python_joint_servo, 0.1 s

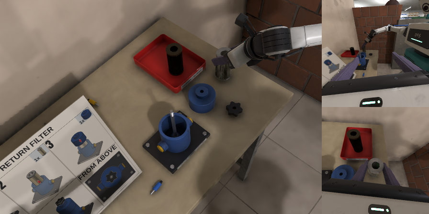R joints 107 70 -112 106 -122 62 65, 583 -427 947, 61 -21 -76, -33 -95 0, 53. L joints 48 52 -20 91 -44 88 -51, 445 181 1128, -7 -98 -20, -99 5 11, 128. Torso joints 325. Camera 305 171 1695, 38 -38 -84, -81 -57 -12
right.servo_j([1.870, 1.224, -1.947, 1.859, -2.137, 1.086, 1.142])
right.gripper.move(0.053)
left.servo_j([0.831, 0.911, -0.342, 1.581, -0.761, 1.527, -0.885])
left.gripper.move(0.128)
torso.move(0.325)

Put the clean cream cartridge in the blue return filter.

right.servo_j([1.916, 1.230, -1.906, 1.861, -2.069, 1.133, 1.066])
right.gripper.move(0.043)
